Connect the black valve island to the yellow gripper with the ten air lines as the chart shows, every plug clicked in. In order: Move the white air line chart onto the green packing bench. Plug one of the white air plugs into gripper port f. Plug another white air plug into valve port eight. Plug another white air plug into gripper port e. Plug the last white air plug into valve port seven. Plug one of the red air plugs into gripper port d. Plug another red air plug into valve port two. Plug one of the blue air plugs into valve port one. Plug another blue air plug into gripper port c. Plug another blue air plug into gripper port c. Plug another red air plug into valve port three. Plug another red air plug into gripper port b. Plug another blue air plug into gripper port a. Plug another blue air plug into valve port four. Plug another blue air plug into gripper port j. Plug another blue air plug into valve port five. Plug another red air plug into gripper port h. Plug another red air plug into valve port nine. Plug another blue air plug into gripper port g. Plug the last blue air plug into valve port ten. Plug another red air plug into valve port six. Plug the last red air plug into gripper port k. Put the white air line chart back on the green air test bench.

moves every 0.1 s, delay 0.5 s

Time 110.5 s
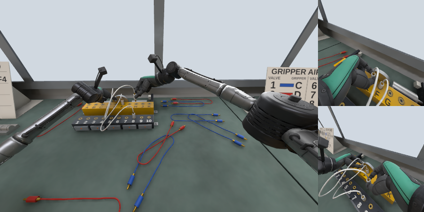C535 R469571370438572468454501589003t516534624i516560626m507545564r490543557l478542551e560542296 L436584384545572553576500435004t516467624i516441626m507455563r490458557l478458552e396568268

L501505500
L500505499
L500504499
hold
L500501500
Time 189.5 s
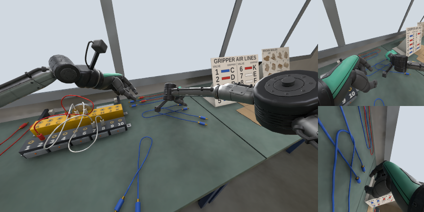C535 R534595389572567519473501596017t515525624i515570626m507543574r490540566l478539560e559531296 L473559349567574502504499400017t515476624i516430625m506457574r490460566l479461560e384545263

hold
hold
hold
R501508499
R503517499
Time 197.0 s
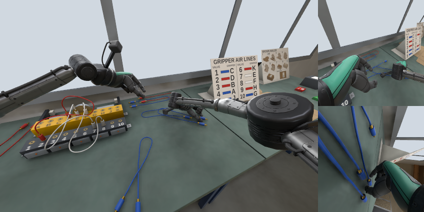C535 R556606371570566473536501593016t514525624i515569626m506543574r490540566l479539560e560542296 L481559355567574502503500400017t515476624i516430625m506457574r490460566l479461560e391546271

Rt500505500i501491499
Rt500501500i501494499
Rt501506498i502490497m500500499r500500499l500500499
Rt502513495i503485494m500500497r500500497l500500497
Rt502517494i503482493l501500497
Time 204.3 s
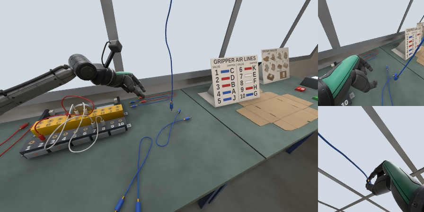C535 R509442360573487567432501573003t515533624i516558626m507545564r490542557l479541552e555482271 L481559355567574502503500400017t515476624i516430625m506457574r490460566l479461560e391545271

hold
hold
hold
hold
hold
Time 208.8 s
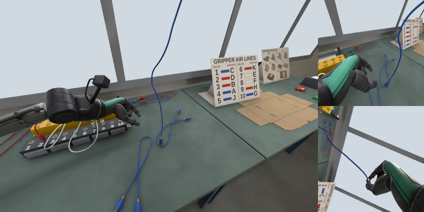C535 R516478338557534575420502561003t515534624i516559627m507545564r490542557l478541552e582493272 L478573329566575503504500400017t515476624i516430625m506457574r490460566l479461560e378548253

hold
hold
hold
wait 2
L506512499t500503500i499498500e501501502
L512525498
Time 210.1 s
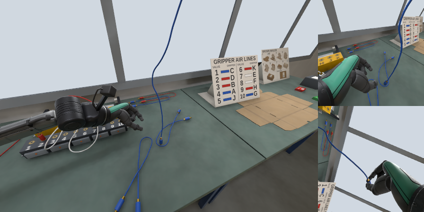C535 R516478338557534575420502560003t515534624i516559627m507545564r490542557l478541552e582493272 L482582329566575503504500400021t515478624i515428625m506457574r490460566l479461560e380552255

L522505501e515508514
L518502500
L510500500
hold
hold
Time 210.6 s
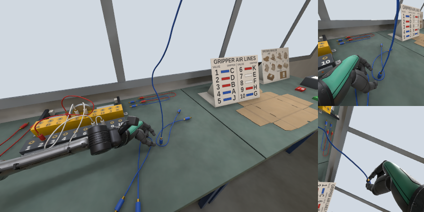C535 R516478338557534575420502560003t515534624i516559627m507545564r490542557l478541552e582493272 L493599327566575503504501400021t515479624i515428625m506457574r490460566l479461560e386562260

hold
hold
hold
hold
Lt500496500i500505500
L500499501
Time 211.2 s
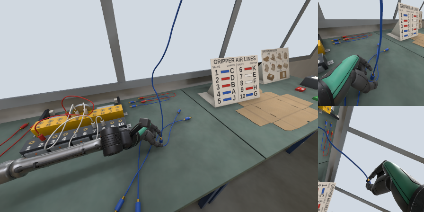C535 R516478338557534575420502560003t515534624i516559627m507545564r490542557l478541552e582493272 L499600328566575503504501400021t515479624i515428625m506457574r490460566l479461560e391565265

L500499501500500501500t500496500i500505500
Lt500497500i500505500
Lt500497500i500505500
Lt500497500i500505500
Lt500497500i500505500
Lt500497500i500505500
Lt500496500i500506500
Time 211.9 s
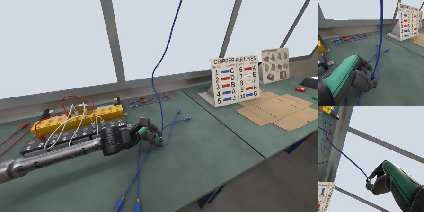C535 R516478338557534575420502560003t515534624i516559627m507545564r490542557l478541552e582493272 L499600328566575503504501400015t515475624i515432625m506457574r490460566l479461560e391565265

Lt500496500i501506500
Lt500496500i501506500
Lt500496499i501506498l500500499
Lt501490497i502511495m501500497r500500497l500500498
Lt501484495i502515493l500500497
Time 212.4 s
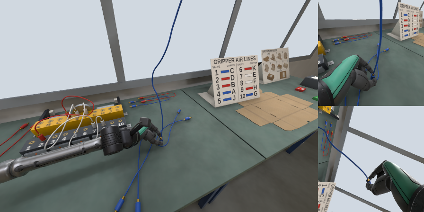C535 R516478338557534575420502560003t515534624i516559627m507545564r490542557l478541552e582493272 L499600328566575503504501400007t515470624i516440626m506457574r490460566l479461560e391565265

Ri502490497 Lm500500497r500500497
Lt502483495i503515495m500500497r500500497l501499497
Lm500500497r500500497
Lm500500497r500500497l501499498
Lt502485495i501516493m500500497r500500497l500500498
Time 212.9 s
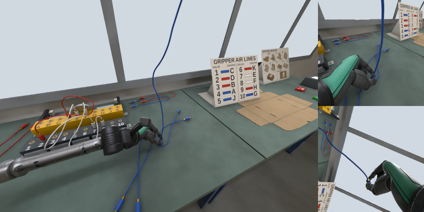C535 R516478338557534575420502560003t515534624i516559627m507545564r490542557l478541552e582493272 L499600328566575503504501400004t515469624i516444626m506457574r490460565l479461559e391565265

hold
Lt503485495m500500497r500499497l500500498
hold
R500503499499501501500 L500498500
R500511500497502504500 L499493500i503515494m500499498r499499499l500499499
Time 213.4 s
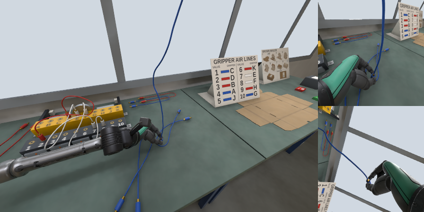C535 R516478338557534575420502560003t515534624i516559626m507545564r490542557l478541552e582493272 L499600328566575503504501400003t515468624i518443626m506457569r490460560l479460555e391565265

R498523501494504509500 L499485500
R497537501489507514500 L499477501
R498549502486510517500e501513510 L497470501t504484495m500499499r500498499l500499499
R500555503484511519500t502508498i501491497e505517510 L495466500
R502558503483511520500i501490497e508522511 L494464500500501501500
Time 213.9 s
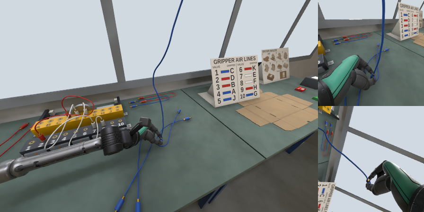C535 R516479338558535574421501561003t515534624i516559626m507545564r490542557l478541552e582493273 L499599328566575503504501400003t514468624i516444625m506457565r490459557l479460552e391564265

R502558503483511521500t502510497i501489496e510525511 L493464500
R502558504483511521500t501509497i501491497r499500499e512527509 L493464500
R502559504483511521500i501492497e514529507 L492464500
R502558503483511521500t500508498e515530505 L491466500
R501552503484511522500 L489466501500500501500
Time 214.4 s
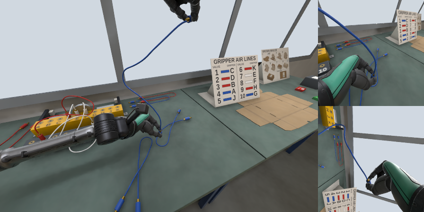C535 R515504338553566553432495573003t516533624i516558626m507545564r490542557l478541552e584502278 L498585328565575504504501400004t515468624i517444626m506455563r490457556l478458551e390557266

R499542502486511523500 L487467502
R496528500488511524500 L486467503499500501500
R493515500490512525500 L486469504e496484498
R491506499491512526500 L485473505
R491502498492512526500r500500501 L482479507500500501500
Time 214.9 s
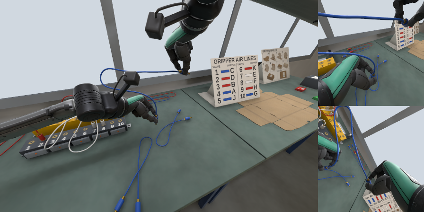C535 R515533339532592522449497586003t516534624i516559626m507545564r490542557l478541552e590514281 L494568328565576503503501400004t515468624i517444626m506455563r490457556l478458551e387550266

R491500498493512526500e514514491 L478487508
R491501498494512526500e515513489 L476493509500500501500
R493501498495511525500e516514487 L475497509499500501500
R495501497497509521500 L478499508499500502500
R497500498498507515500 L483500506
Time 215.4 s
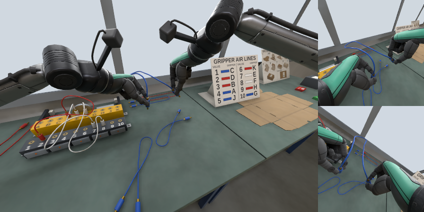C535 R510547338484599497472499596003t516533625i516558626m507545564r489542557l478541552e599528280 L485550331564577503504501400004t516468624i517444626m506455563r490457556l478458551e385542264

R498501499499504509500 L490500504
R499500500500501505500
L499500500
R500500499500500500500
Lt504484495
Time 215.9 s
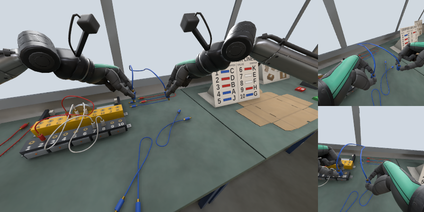C535 R505548337444583496492500600003t516533624i516558626m507545564r490542558l478541552e606535274 L473548336562579502504500400004t516468624i517444626m506455563r490457556l478458551e381541260

hold
R500499500
hold
L501500500
hold
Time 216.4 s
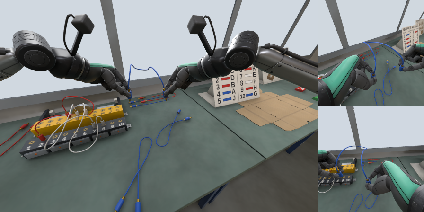C535 R504548337439579496495500600003t516533625i516558626m507545564r490542558l478541552e606536273 L471548336562579502504500400004t516468624i517444626m506455563r490457556l478458551e381541259

hold
Lt501489497i501510497
Lt500493498i500506498
Lr500500501l500500501
Lm500501501
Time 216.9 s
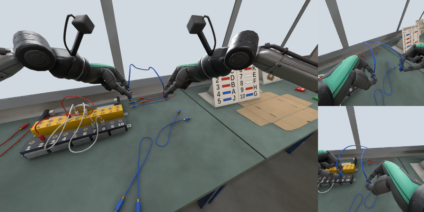C535 R504548337439579496495500600003t516533625i516558626m507545564r490542558l478541552e606536273 L471548336561579502504500400004t518468624i517444626m506455563r490457556l478458551e381541259

Ll501501501 B500501501
B499507506
B497517513
L497499499 B495527521
Rt499509497 Lt499493498r500501500 B493535529
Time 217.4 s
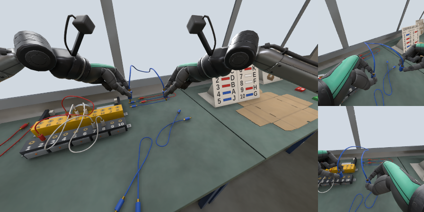C535 R504548337439579496495500600003t516533624i516558626m507545564r490542558l478541552e606536273 L471548336562579502504500400005t518468624i516443626m506455563r490457556l478458551e381541259

B491542536
B490548540
B489552543
B488554545
B488554546
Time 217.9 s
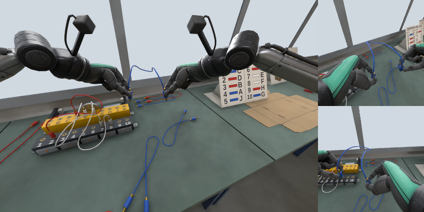C535 R504548337438579496495500600003t516533624i516558626m507545564r490542558l478541552e603536274 L472548336561579502504500400004t518468624i516443626m507456564r490457557l479459552e378541257

B489553544
Lt498493498i501508497 B490549540
B491543535
Rt501508498 B493535530
B495527523
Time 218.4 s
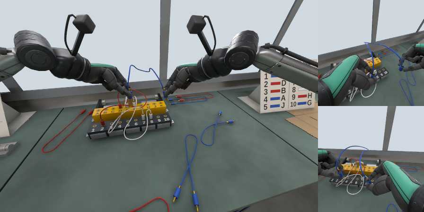C535 R504548337439579496495501600003t514534624i516558626m507545564r490542558l478541552e602536274 L472548336562579502504500400004t517468624i516443626m507456564r490458557l479459552e377541257

B497517514
hold
hold
hold
hold
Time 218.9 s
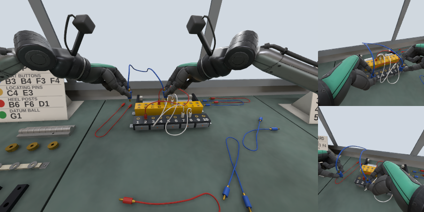C535 R504548337439579496495500600003t514534624i516558626m507545564r490542558l478541552e607536274 L472548336562579502504500400004t516468624i516443625m507456564r490458557l479459552e382541260

hold
hold
hold
hold
hold
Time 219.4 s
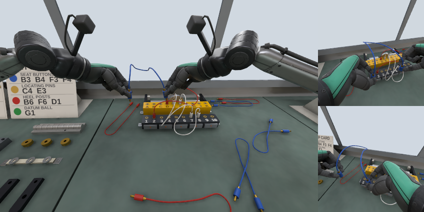C535 R504548337439579496495500600003t515534624i516558626m507545564r490542558l478541552e606536273 L472548336561579502504500400004t515468624i516443625m507456564r490458557l479459552e381541259

Rt502509498
hold
hold
R496500506500496501500 L498500503500500499500
R489500513500492503500 L494500507500500497500
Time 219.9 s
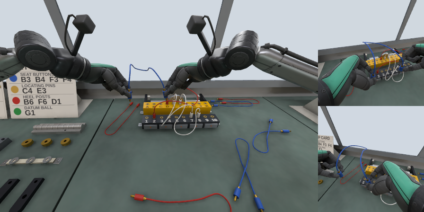C535 R504548337439579496495500600003t515534624i516558626m507545564r490542558l478541552e606536273 L472548336561579502504500400004t515468624i516443625m507456564r490458557l479459552e381541259

R479501525499486504500 L488502513500500495500
R470501536499482505500 L485505517501500494500
R466508540498482506500t501509497 L487513516501500495500
R467516538499485505500t501511496i502490497r500501499 L490521512500500496500
R475531529499489504500t501512496i502488497l500500499 L494526507
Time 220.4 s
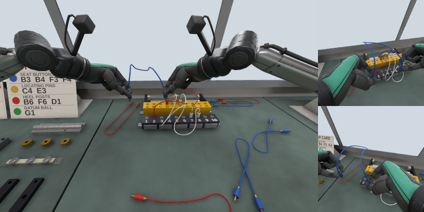C535 R503548338438579495492500600003t516534625i516558626m507545564r490542558l478541552e606536274 L471548337562579502504500400004t515468624i516443625m507456564r490458557l479459552e381542260

R483545519500493503500t501514496i502487496m500500499 L497528503500500499500
R491554511500496502500t501514495i502484494r500500499e487524503 L500527500
R495556506500497501500t502516494i503483493e492523499 L501525500
R497550503e495522497 L500522500
R498543502t501514495i502487495e496520497 L499519500
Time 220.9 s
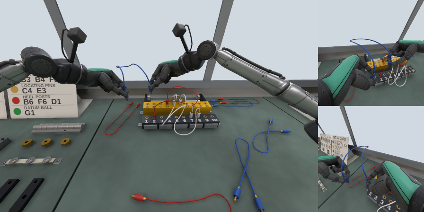C535 R487552356436572473462501592002t516534624i516559626m507545564r490543557l478541552e584544289 L465555344569572502504499400004t515468624i516443625m507456564r490458557l479459552e380546256

R499530501500500500500t501512496i502488496e497514498 L500514499
R500518500t500507498i501493498 L500509499
R501508499i501492498l501500500
Rm500500501 L500501499
Rt500507498i502490497r500500501l501500501
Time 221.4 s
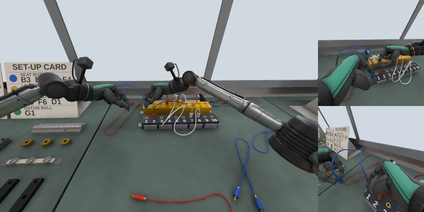C535 R483579360436570467455501589002t516535624i516558626m507545563r490543556l478541551e578556290 L465569345569572502503499400004t515468624i516443625m507456564r490458557l479459552e379550254

L500500500
hold
hold
R500499500
R499499500 L499499500
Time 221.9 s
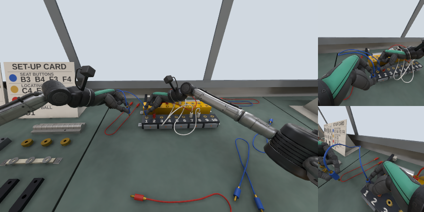C535 R483586360436570467455501589002t516534624i516559626m507545563r490543556l478541551e578559289 L465572345569572502503500400004t515468624i516443625m507456564r490458557l479459552e379551254

hold
hold
L500499499
hold
R501500500500500503500
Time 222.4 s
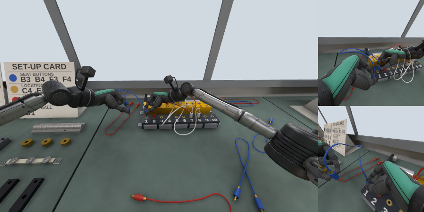C535 R483586360436570467455501589003t515534624i516558626m507545564r490543557l478541552e578559289 L465572345569572502503499400004t515468624i516443625m507456564r490458557l479459552e379551254

R503503500501500508500
R505506501501500509500
R504506501500500507500
R501506500
R499506499500500502500
R500504499
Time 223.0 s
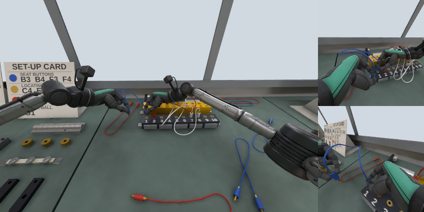C535 R482586361435569467455500589003t515534624i516558626m507545564r490543557l478541552e578559289 L465572345569572502503499400004t515468624i516443625m507456564r490458557l479459552e379551254

hold
R500501500t500509497i501489496
Rt500507498i501491497
Rt500508498i501490497
Rt501510497i502489496r500500499 Lt501492498i501507498
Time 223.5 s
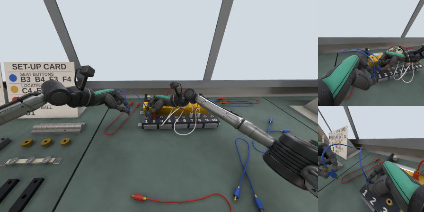C535 R483589361428562468455495589003t516534624i516558626m507545564r490543557l478541552e579565287 L465572345569572502503499400004t515468624i516443625m507456564r490458557l479459552e379551254

Rt501512497i502487496m500500499l500500499
Rt501514496i503486495
Rt501515495i503484494
Rt500516495
Ri502483493
